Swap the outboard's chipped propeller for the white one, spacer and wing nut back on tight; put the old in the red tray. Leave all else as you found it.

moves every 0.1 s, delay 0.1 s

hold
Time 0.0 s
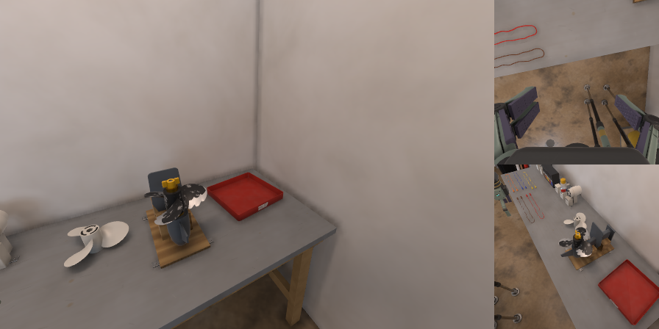C525 R393580286500600500594500534120e416553205 E480525

Re497505501
Re493512503
hold
hold
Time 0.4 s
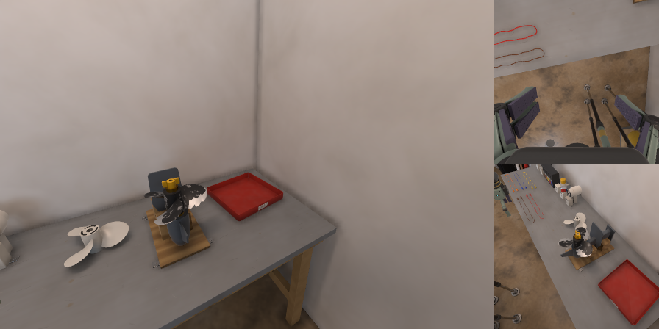C525 R393580286500600500594500534120e415555206 E480525

hold
B502499500
B509495500
B520489500
B531483500
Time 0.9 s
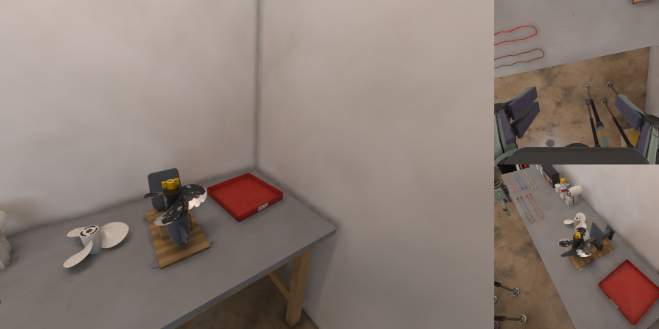C525 R393580286500600500594500534120e415556207 E480525

B540478500
B547474501
B553470501
B555469500
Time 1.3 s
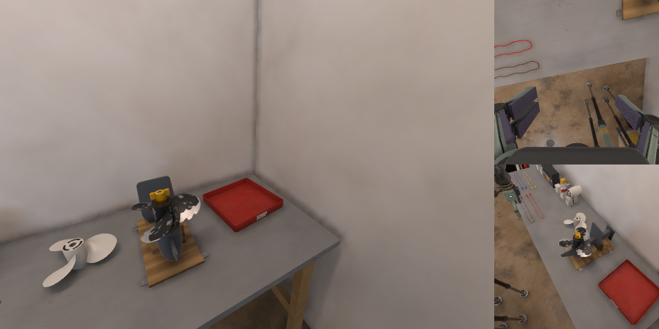C525 R393580286500600500594500534120e415556207 E480525

B556469500
B554470501
B551472501
B545475500
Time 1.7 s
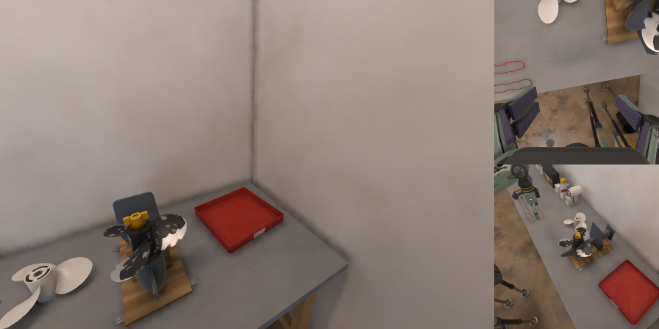C525 R393580286500600500594500534120e415556206 E480525

B535481500
B525486500
B516491500
hold
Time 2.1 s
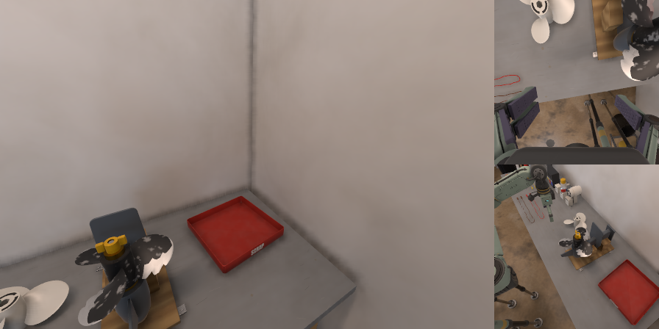C525 R393580286500600500594500534120e415556206 E480525

hold
hold
hold
hold
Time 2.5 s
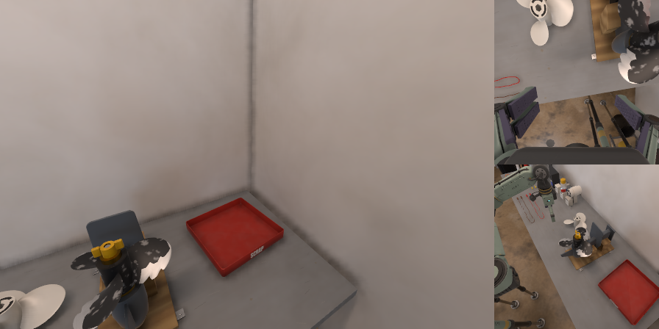C525 R393580286500600500594500534120e415556207 E480525

hold
hold
E504502
E524513
E555530
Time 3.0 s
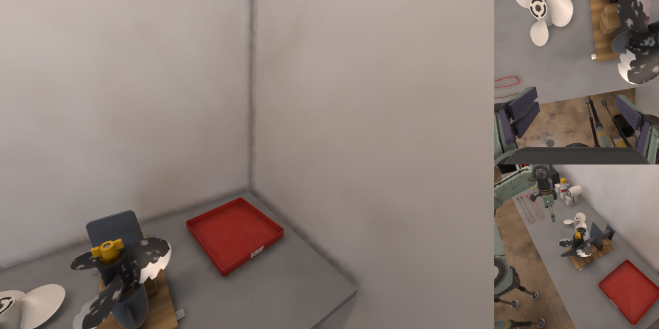C526 R393580286500600500594500533120e414556206 E480526

E584547
E597554
E588549
E560533
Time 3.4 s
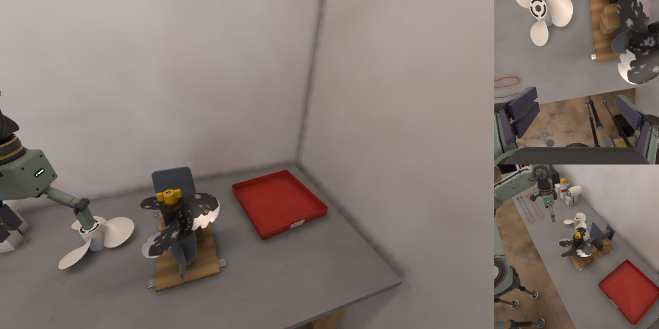C535 R415576314500600500600500505120e413552231 E497535

hold
hold
hold
hold
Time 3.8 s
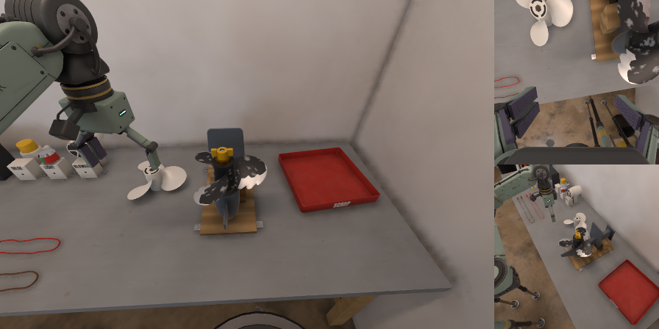C541 R434573329500600500599500484120e416549249 E509541

hold
hold
R511495504500508500460e504491504
R523490509500517500460e506489512
R533488512500525500460e505494523
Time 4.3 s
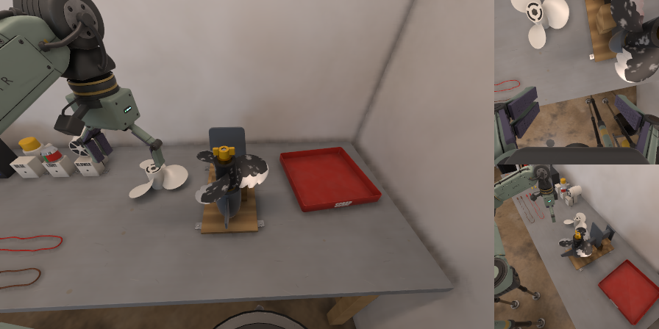C541 R438572331500600500597500476119e416548250 E509541

R537489514500530500460e505498529
R537490514500533500460e507496530
R536491514500534500460e509493527
R535492514500533500462e509496528
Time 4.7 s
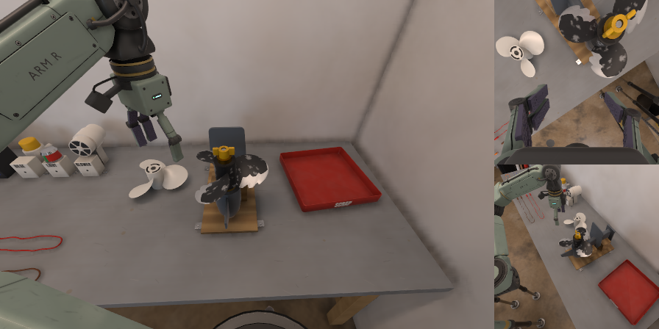C541 R453567336500600500577500436089e419545261 E509541

R535492513500533500500e510499531
R536492514500533499500e511501533
R539492514500533499500e514499533
R540493515500532500500e517496532
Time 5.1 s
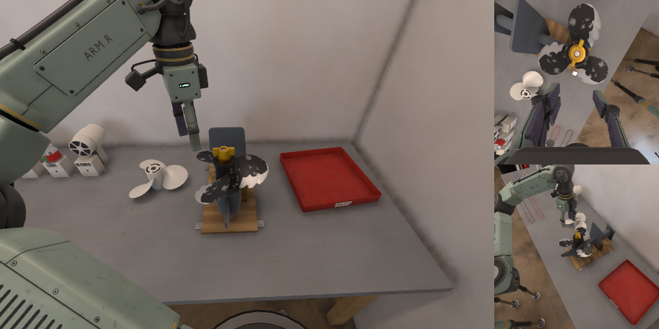C541 R469564343500600500536500407056e423544274 E509541

R541493515500530500500e520493531
R535496513501519500500e517494524
R525500510501507499500e512497516
R512503505
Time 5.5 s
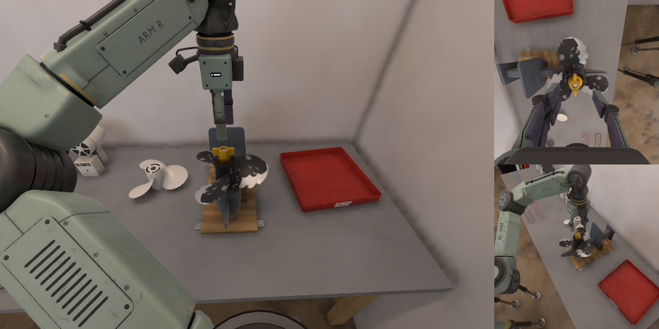C541 R485561348500600500502500400056e431542287 E509541

R504504501500500500500
hold
hold
R499500500
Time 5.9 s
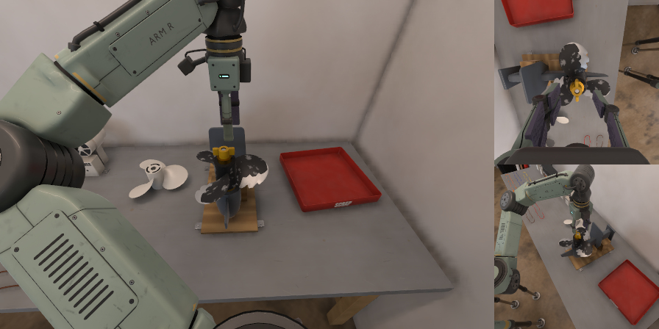C541 R487562349500600500501500400056e433542289 E509541

hold
hold
hold
R493510499500499500486
R486520499500498500500
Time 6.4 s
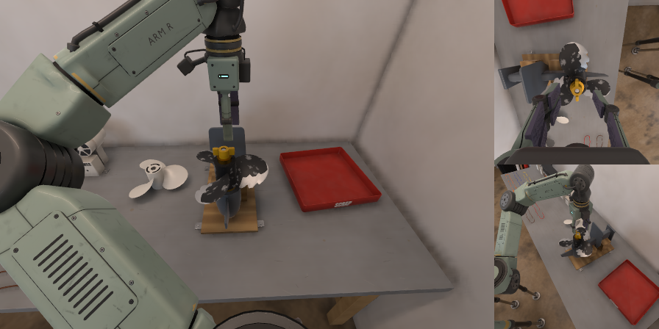C541 R487562349500600500501500400056e433542289 E509541

R487523499500498500500
R494520499500498500500e492509494
R499519500e494507496
R500519500e495508498
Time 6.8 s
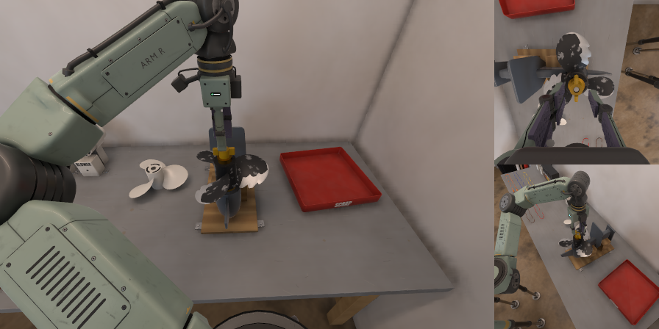C541 R482571348500600500504500400042e428547287 E509541

R500516500e496505497
R500513500500501500475e497500495
R500507500e499498497
R500503500500500500500e499499498
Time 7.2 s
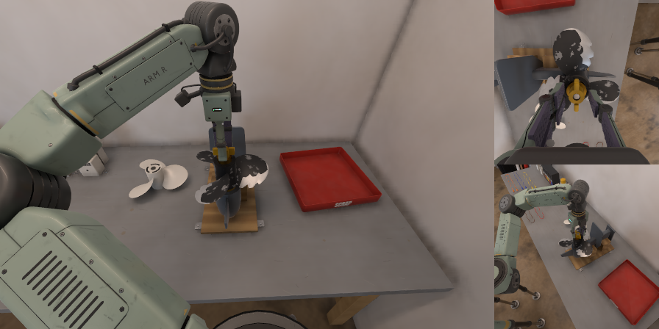C541 R482578349500600500504500400041e427549285 E509541

hold
hold
hold
R500500500500479500500
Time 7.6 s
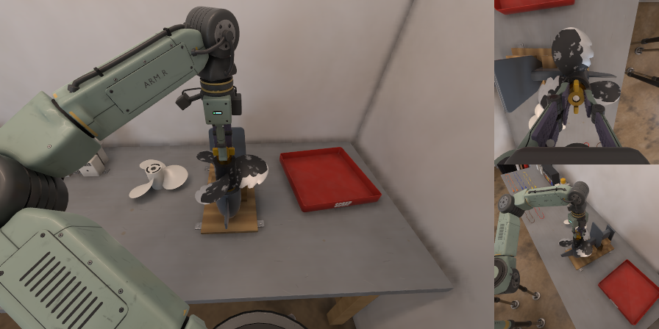C541 R482579349500600500504500400024e426549285 E509541

R500500500500459500500e503483490
R499500501500452500490
R498499500500450500500e503487492
R499500500500449500500e502492495
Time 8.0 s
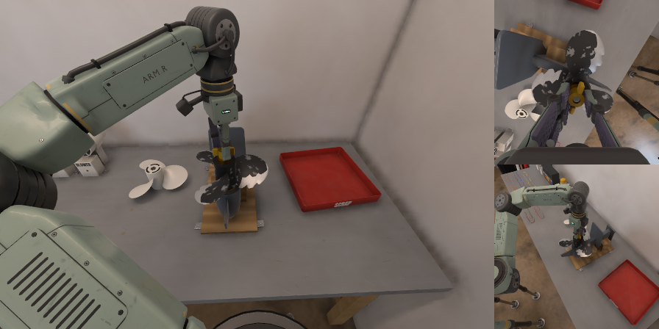C541 R483579349500600500549500413023e427543282 E509541

R499500499500452500533e499501500
R499500499500470500500e498506503
R500500500500489500500
hold
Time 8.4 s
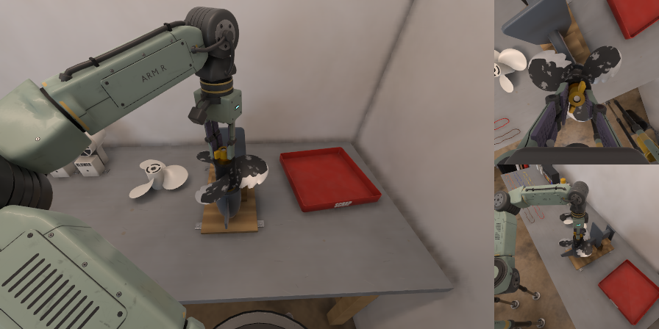C541 R482579349500600500589500455028e427543281 E509541

hold
hold
hold
hold
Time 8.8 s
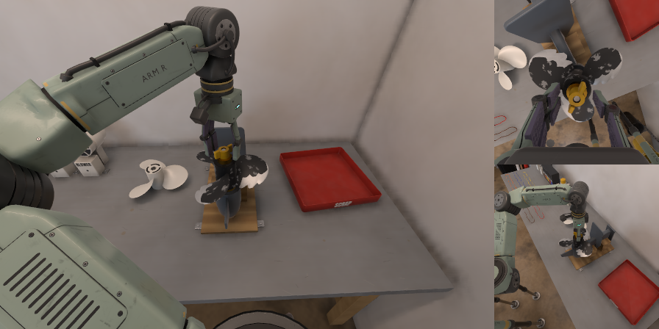C541 R483579349500600500591500459056e427543282 E509541

R497499510500501500500
R493498520500502500500
R489499523500503500500
R485500521500503500500
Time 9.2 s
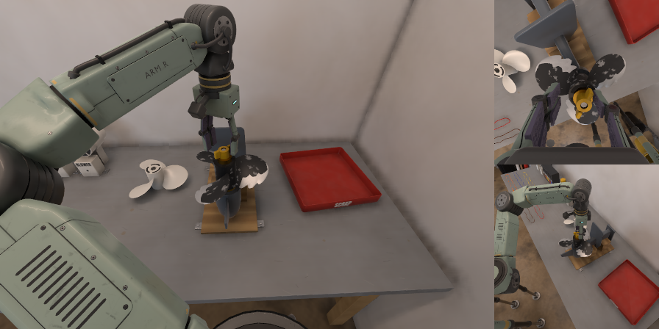C541 R481579354500600500590500457057e428544284 E509541

R479500513500503500500
R475499504500503500500e495503493
R476499492501503501500e491501484
R483499482501504501500e488502480
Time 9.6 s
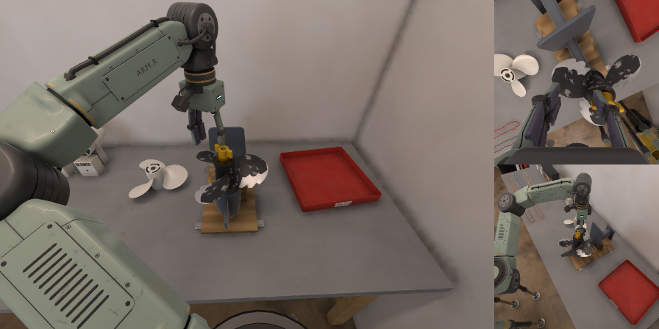C541 R472578358501600499588499453057e428546285 E509541

R494500477500504501500e489502481
R504500476500504500500e492500484
R515500481500503500500
R523500488499503500500
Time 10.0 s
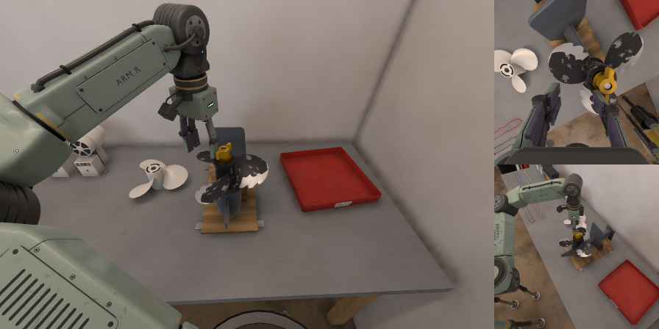C541 R470578349500600501586500448056e424546278 E509541

R527500500499504500500
R525500511500504500500
R516500520500503500500e513496520
R507500526500503499500e512498519
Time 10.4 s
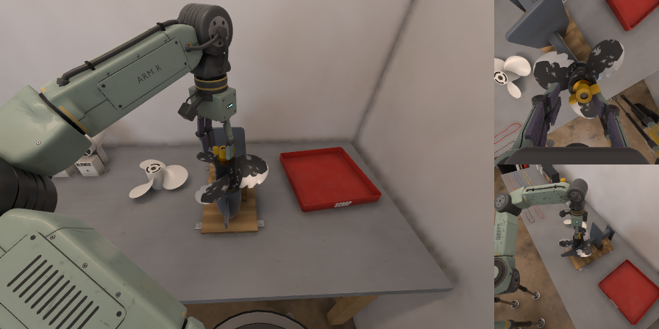C541 R480578350500600500583500444056e426546282 E509541

R495500526500503499500
R484500521500503500500
R477500510501503500500
R475500500501503500500
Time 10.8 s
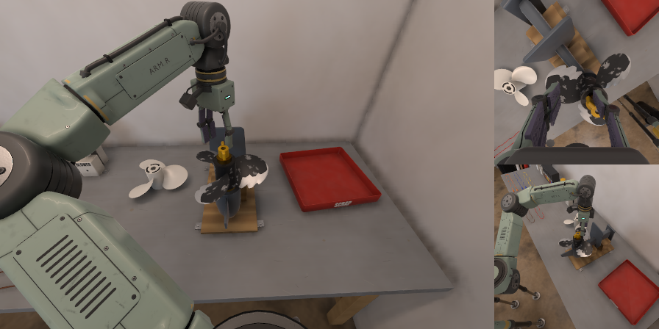C541 R478578359500600499580499440057e430546289 E509541

R479500489501503501500e489502483
R485499481500503501500e488501479
R496499476500504500500e490500481
R507500476500504500500
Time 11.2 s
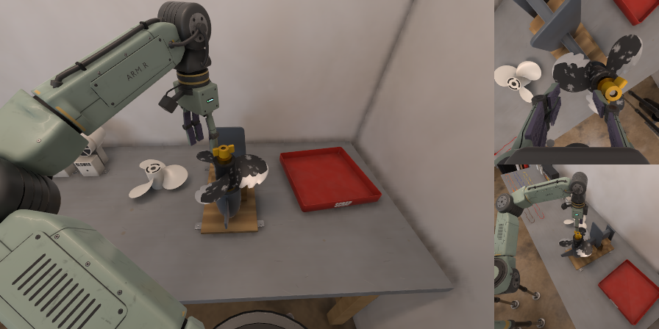C541 R470578355500600500577500437056e426547283 E509541

R518500482500504500500
R525500491499504500500
R526500504499504500500
R524500514500503500500
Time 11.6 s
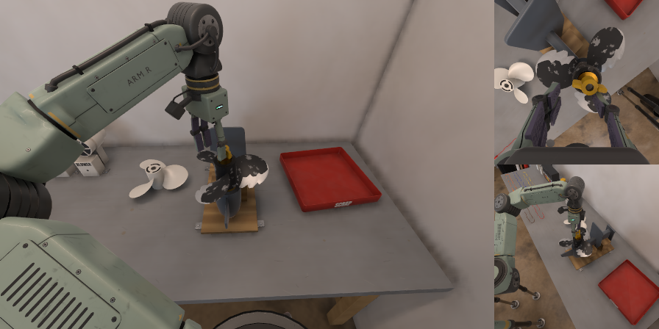C541 R477578349500600500573500432056e425547281 E509541

R514500522500503500500e513496520
R504500526500503500500e512497518
R492500524500503500500e507501512
R481500519500503500500e502504505
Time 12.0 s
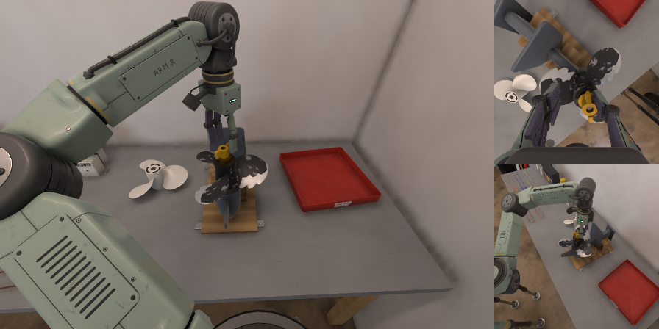C541 R482578358500600499570500428057e430546289 E509541

R476500508501503500500e495505495
R475500497501503500500e490505488
R480499486501503500500e487504483
R488500479500503500500e487503481
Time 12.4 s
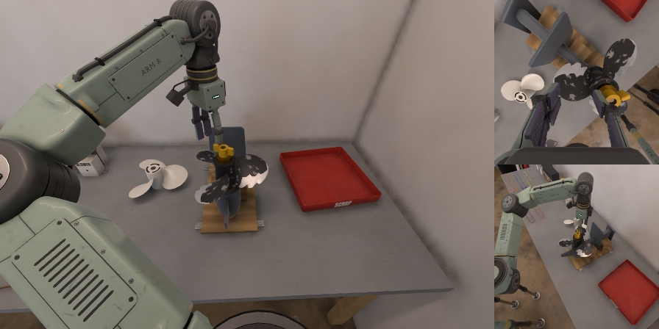C541 R472577360500600500567500425056e429548288 E509541

R500500475500504500500e490501483
R511500478500504500500
R520500485499503500500
R526500494499503500500
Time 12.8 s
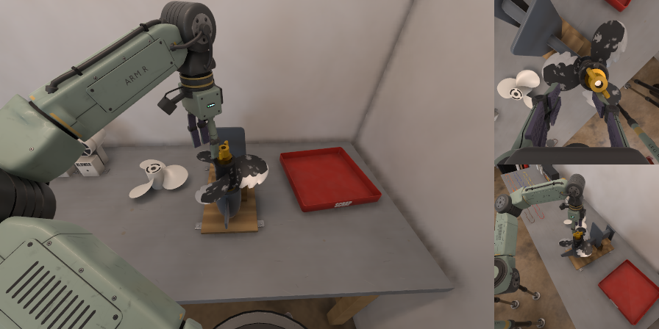C541 R473578351500600501563500422056e425549281 E509541

R526500506500504500500
R521500517500504500500e514494519
R511500524500503500500
R501499526500503500500
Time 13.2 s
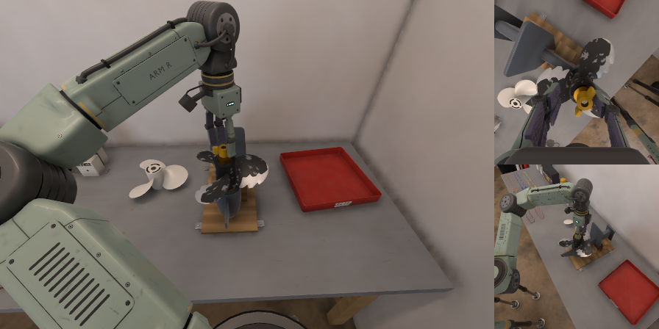C541 R483577354500600500558500419057e428547287 E509541

R488500522500503499500
R480500516501503499500
R475500505501503500500
R476500493500503501500e489502485
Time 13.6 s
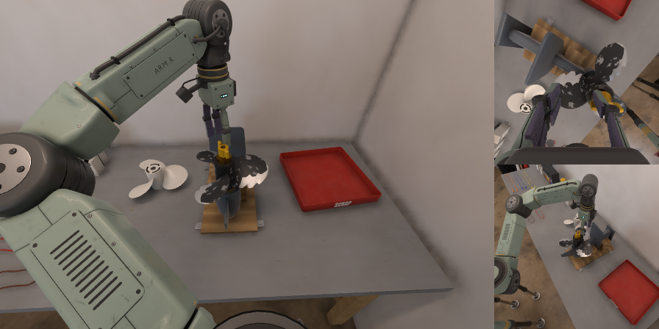C541 R478577362501600500555499416057e431548292 E509541

R482500483500503501500e487501480
R491499477500504500500e487501479
R503499476500504500500
R514500479500504500500
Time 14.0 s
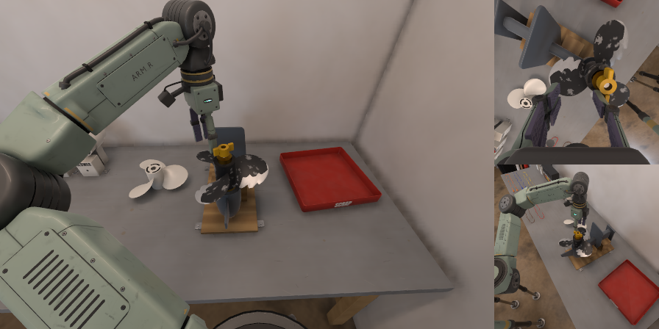C541 R472577355501600500550500414056e426549285 E509541

R522500487500503500500
R526500497499503500500
R524500508499503500500
R519500515500503500500
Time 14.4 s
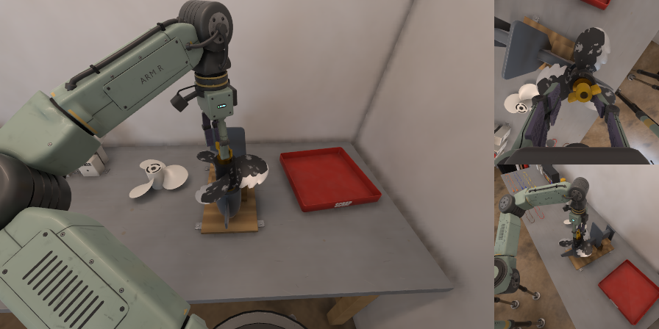C541 R481577351500600500546500411056e427549286 E509541

R512500516e511496514
R504500512500501500500e507496508
R501499506
R500500502
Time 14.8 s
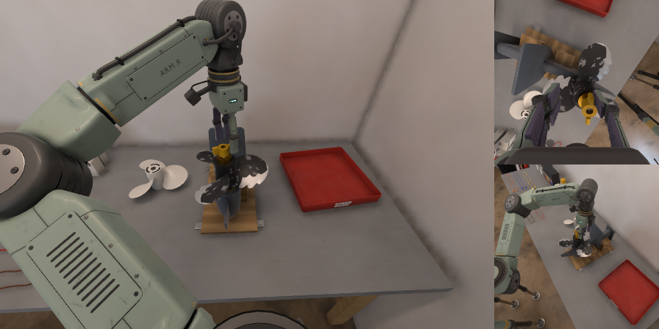C541 R485577357500600500544500410056e431548292 E509541

hold
hold
R496500491
R493500482500501500488
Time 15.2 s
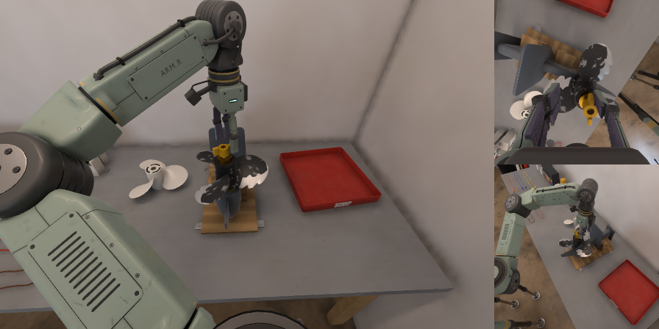C541 R485577356500600500544500410056e431548292 E509541

R493500480
R495500484
R497501491
hold
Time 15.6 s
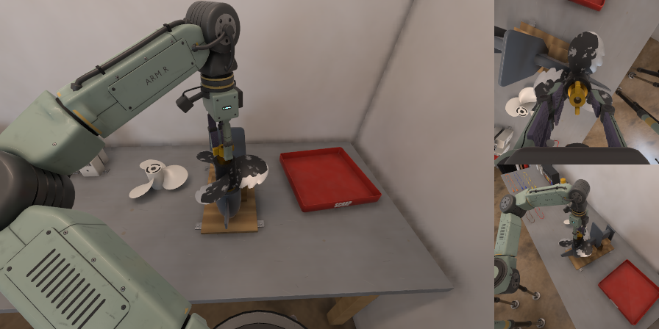C541 R482577349500600500543500410044e427549286 E509541

hold
R500500501500500500472
hold
hold
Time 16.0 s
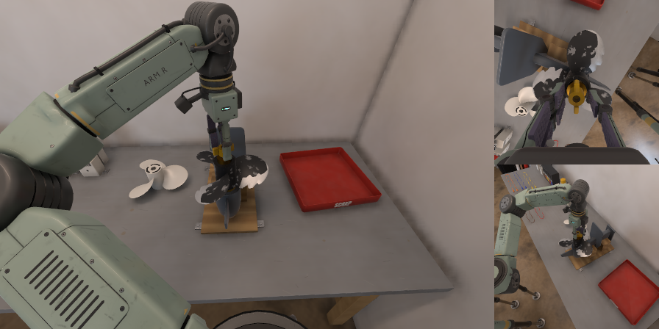C541 R482578349500600500543500410038e426550286 E509541

hold
hold
R500500500
hold
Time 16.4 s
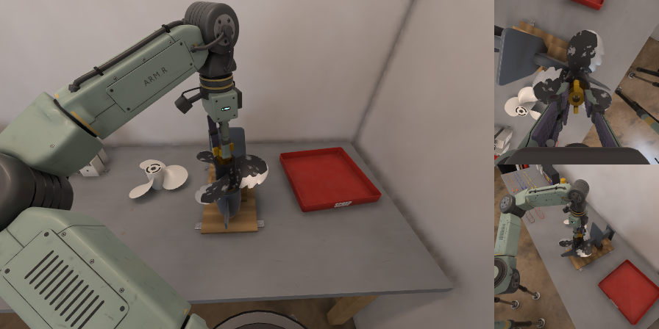C541 R482578349500600500543500410024e426550286 E509541

hold
R500499500500500500490
R500497500e501496498
R500496500e502495498
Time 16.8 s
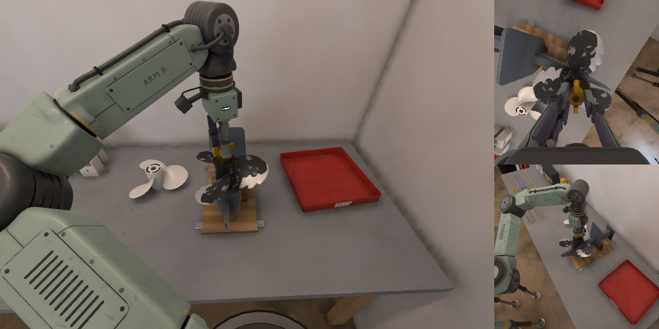C541 R482577349500600500543500410024e426550286 E509541

R500497500
hold
hold
hold
R500493500
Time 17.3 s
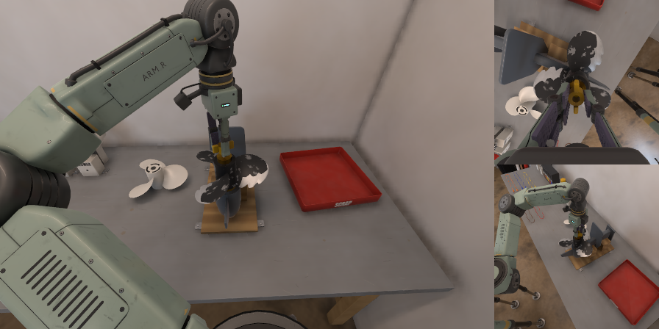C541 R482576349500600500543500410023e427548285 E509541

R499487499
R492486493
R483490486
R472495477e485495466
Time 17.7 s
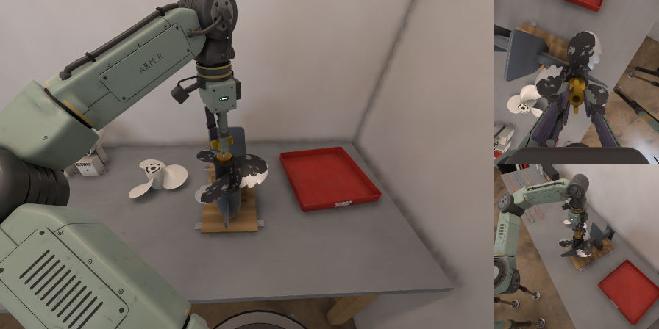C541 R481572347500600500543500410023e427546284 E509541

R464498471e483492453
R460499467e483498451
R459500466e487497447
R460504466e489502449
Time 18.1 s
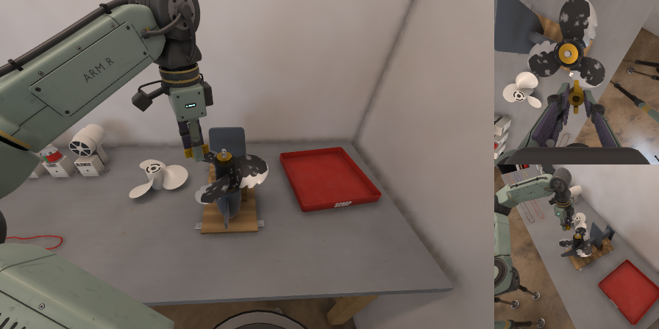C541 R467571336500600501543501410023e420546267 E509541

R461509467e492503450
R464520470e494507452
R468529474e494513456
R474539478e497512460
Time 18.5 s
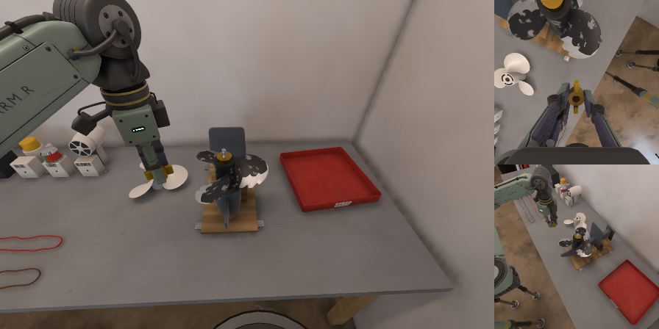C541 R450575322500600500543500410023e416547245 E509541

R480544483e498513467
R486547488e496520477
R491549493e494525485
R494552495e494527490
